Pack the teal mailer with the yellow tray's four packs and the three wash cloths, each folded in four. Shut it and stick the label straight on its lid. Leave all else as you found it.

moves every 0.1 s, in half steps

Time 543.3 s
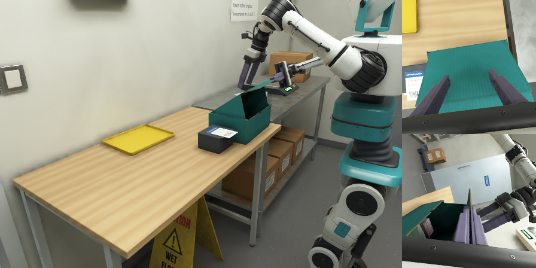C523 R588574591446500416472406518002e694548640 L553578583474595517555500584088e565501498

R503514497514500524500 L500502500
R503514497514502524500 L503504500
R502512499514502524500
R502514499516500523500 L502502499
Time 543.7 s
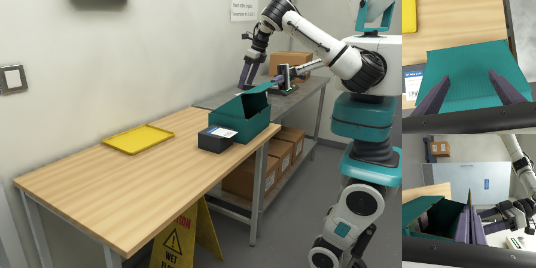C523 R588577591445500416486401509002e695550640 L553579583474595517555500584088e565501498

R502514499516500523500 L502502499
R502514499514500524500
R500514500514500524500 L502502499
R500514500516500523500e497504500
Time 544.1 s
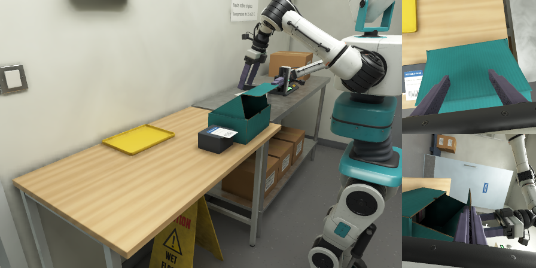C523 R589580591445500416503400498002e695552639 L553579583474595517555500584088e565501498

R500514500516500523500e497502500 L502502499
R498514501516500523500 L502502499
R498514501516500523500 L502502499
R498514501516500523500 L502502499
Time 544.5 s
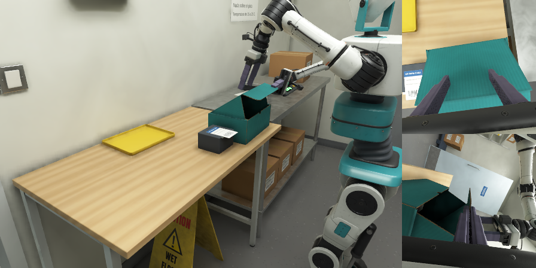C523 R588583591445500416520403487002e694554639 L554580583474595517555500584088e564501498

R498514501515500522500 L500502500
R498510501512500518500 L500502500
R498508501508500514500
R498504501506500508500
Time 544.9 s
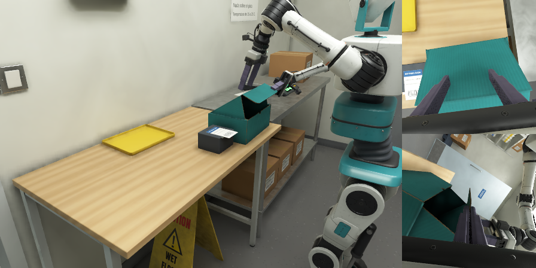C523 R588585591445500416534409478002e694556639 L554580583474595517555500584088e564501498

hold
R500500500
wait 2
R500502500504500505500 L502500499
R498506501506500511500 L502502499
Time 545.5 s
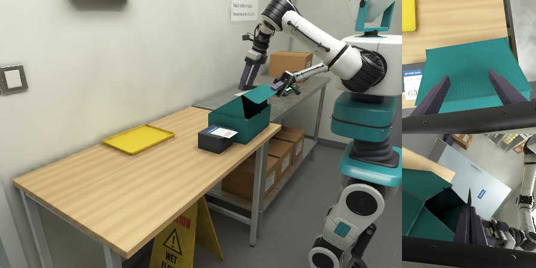C523 R588586591445500416536409477002e693556639 L554580583474595517555500584088e564501498

R497508503511500517500 L502502499
R497512503513500520500 L502502499
R496514501515500522500 L503502497
R496514501515502522500 L505502496
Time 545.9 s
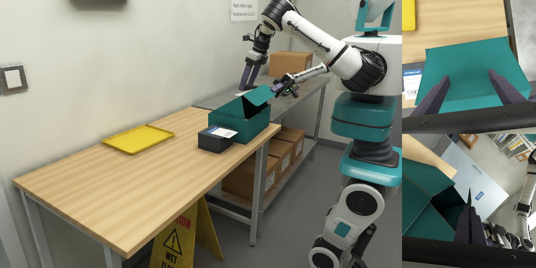C523 R587588592446500416546416471002e692558638 L554581582474595517555500584088e564501498

R497514503515502522500 L505504496
R495512504515500522500 L503504497
R495514504513500520500 L503504497
R497514503513500520500e494504499 L504506499
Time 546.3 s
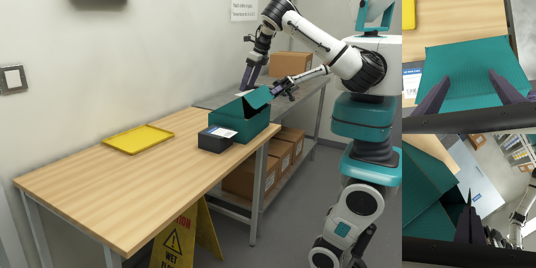C523 R587591592445500416559429462002e691561638 L555581582474595517555500584088e564501497

R496512501515500522500e494504499 L506506498
R494512502515500522500e496506498 L505506496
R494514502513500520500 L505504496
R494514502513500520500 L505504496
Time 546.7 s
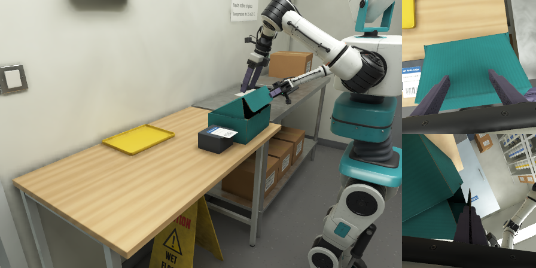C523 R586593593446500416568441456002e690563638 L556583581474595517555500584088e564501497

R495514504515500522500 L504506499
R495512504515502522500 L504506499
R495512504515502522500 L505508496
R494512502515500522500 L505506496
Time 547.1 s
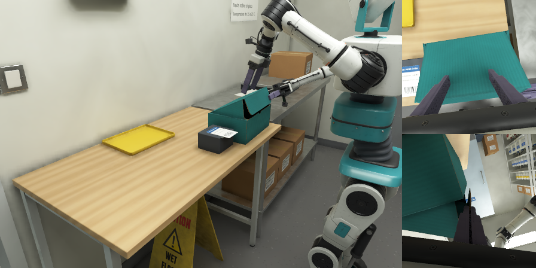C523 R584596594445500416577460450002e688565637 L557584580474595517555500584088e564501497

R494514502513500520500 L505506496e503494500
R495512504513500520500 L505508496
R495508504511500517500 L506506498
R497508503509500511500
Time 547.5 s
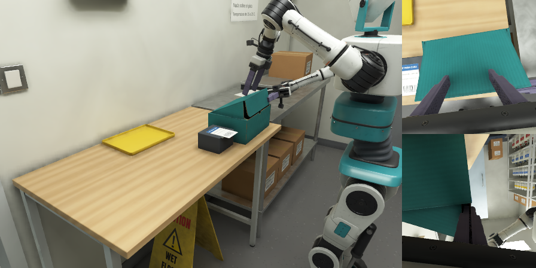C523 R583599594445500416581474447002e687567636 L558585580474595517554500584088e564501497

R498504501505500506500 L502502499
hold
hold
hold
R498498501503502503500
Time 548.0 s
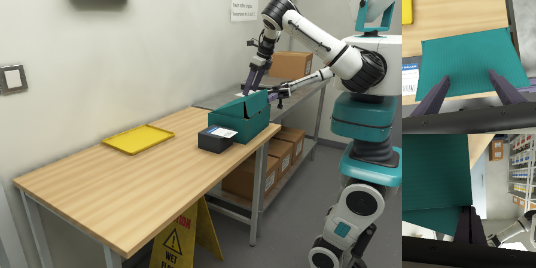C523 R583600594446500416582477447001e686568636 L559586580474595517555500584088e564501497

R498498501504502505500
R497498503505500506500
R497498503506500508500
R494500502505502506500
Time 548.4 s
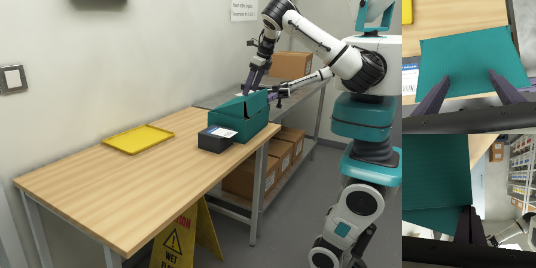C523 R583599595446500416583482447002e686568636 L559586580474595517555500584088e564501497

R496500501504502505500
hold
R500500500503502503500
hold
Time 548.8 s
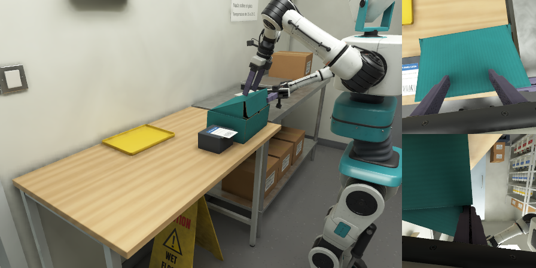C523 R583599595446500416583483446002e686568636 L559586580474595517555500584088e564501497

R498500501
L501500502
L502500506
R500500500500502500500 L509500511
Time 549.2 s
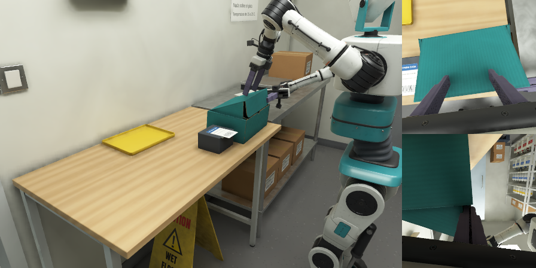C523 R582599595446500416583483446002e686568636 L559586580474595517554500584088e564501497

R502500499499502498500 L515500519
R503500497497500497500 L519498523
R503500497499500496500 L519498523
R503502497 L519502523
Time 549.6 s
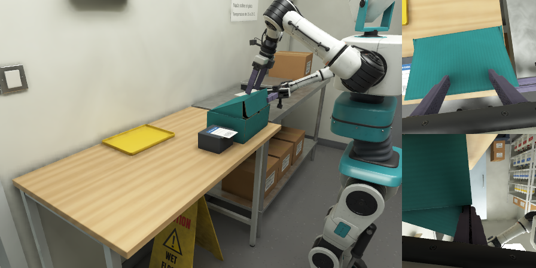C523 R583599594445500417582479446001e687568636 L563585585474595517554500584088e567502502

L520504525
R502504499 L519504523
L513502520
R502504499 L510502515e513500513
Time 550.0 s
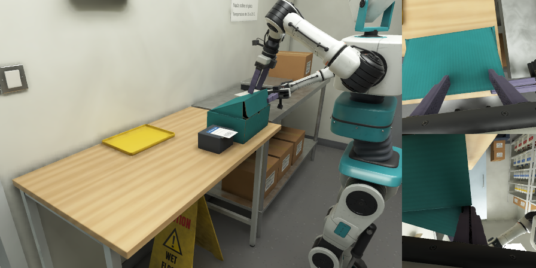C523 R583600594445500417582479446001e687568636 L566586590474595517554500584088e569503507

hold
L501500502
hold
hold
R498500501
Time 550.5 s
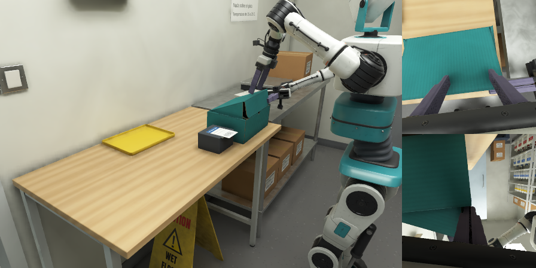C523 R583600594445500417581479446001e687568636 L567587591474595517555500584088e571503508

R498500501500498500500
R497500503500498497500 L500502500
R497500503
R498500501500500497500 L500502500
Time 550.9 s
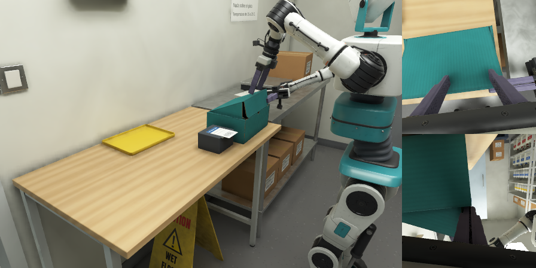C523 R582600595445500416581477447001e686569636 L567587591474595517555500584088e571503508

R498500501
hold
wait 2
L500502500
L500504500
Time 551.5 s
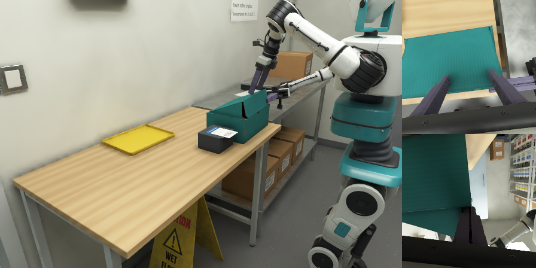C523 R582600595445500417581476446001e686569636 L567587591474595517555500584088e570503508

L500506500
L500506500
L502508499
L502510499
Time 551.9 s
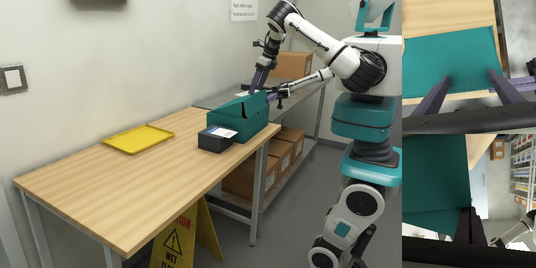C523 R582600595445500417581476446001e686569635 L567588591474595517555500584088e570504508

L500510500
L500510500
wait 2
R500498500501498502510
R500498500501498502505
R500498500501498502506
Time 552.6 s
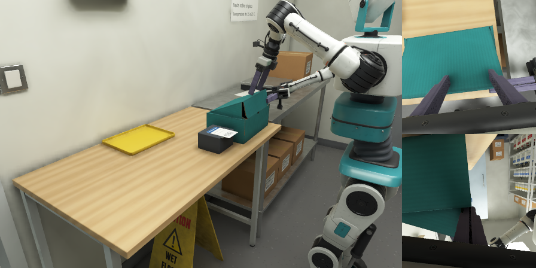C523 R582600595445499416581476447005e686569635 L567588591473595517554500584088e570504508

R502498499
hold
L502506499
hold
hold
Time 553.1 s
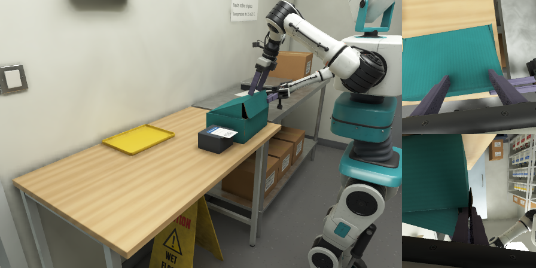C523 R583600595446499416582476447005e686569635 L567589591474595517554500584088e570504508

hold
hold
R498500501502502499497
hold
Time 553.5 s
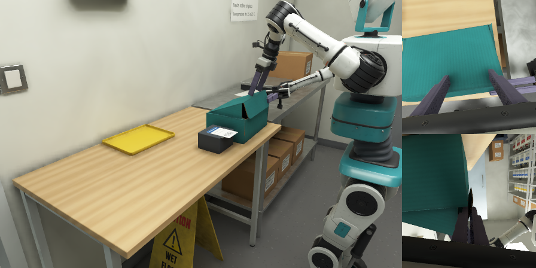C523 R583600595445500416581476447006e686568636 L567589591474595517554500584088e570504508

R498500501
R500500500498500501505 L502504499
R500500500500500503505
hold
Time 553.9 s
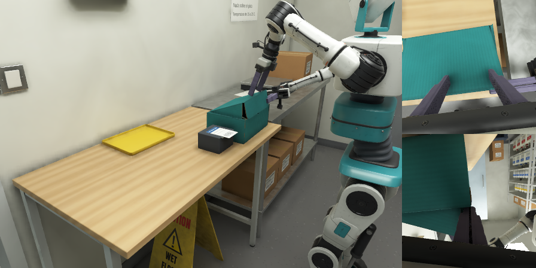C523 R582600595445500416581477447002e686568636 L567589591474595517555500584088e570504508

hold
R500500500500500500500
hold
hold
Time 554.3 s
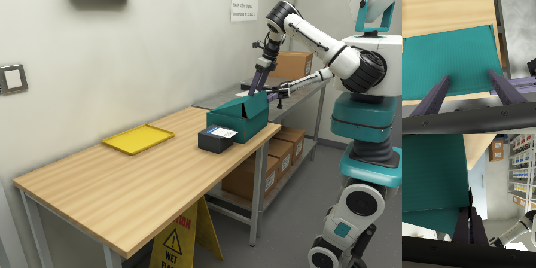C523 R583600595445500416581477447004e686568636 L567589591474595517554500584088e570504508

R500500500497500497500e498492501 L495490504502502499494
R502498499495500494500 L488480510505502496477
R502496499494500489500 L472482520509504495500
R502496499493500488500 L461494528512506493460
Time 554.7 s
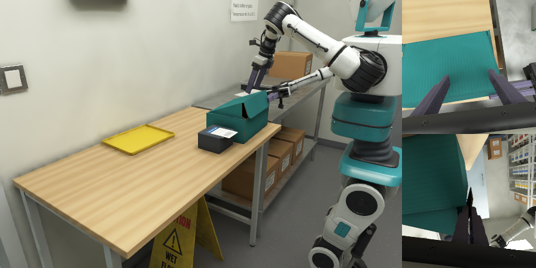C523 R583599595445500416580471448005e686567636 L564586593476595521556496583088e568505507

R502494499494500489500 L455504536515506493460
R502494499495500491500 L450508537515504493463
R502494499495500491500 L452510536515504493500e482530497
R502494499492502491500 L451512534513506494480
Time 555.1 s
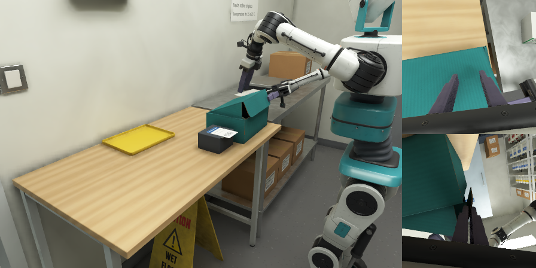C523 R583598594445500416577461450005e687566636 L553588602484593533559482579048e563512506

R502494499494500492500 L453520530512504496500
R502494499495500491500 L456528528510502497500
R502494499495500491500 L454530526507502497492
R502494499495500494500 L456530525507504497495
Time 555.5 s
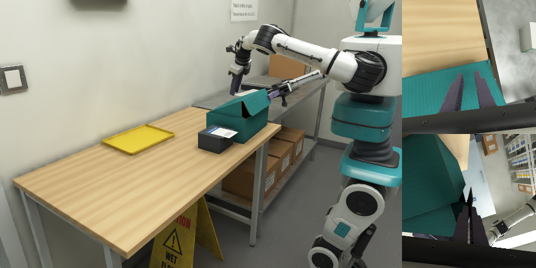C523 R584597594445500416574454451005e688565637 L544593607487591538560476577025e560521507

R502494499495500494500 L456532525509504498500
R502492499495500491500 L454532526509502498500
R502492499495500491500 L456528528507502497500
R502494499495500491500 L458530524506502498500
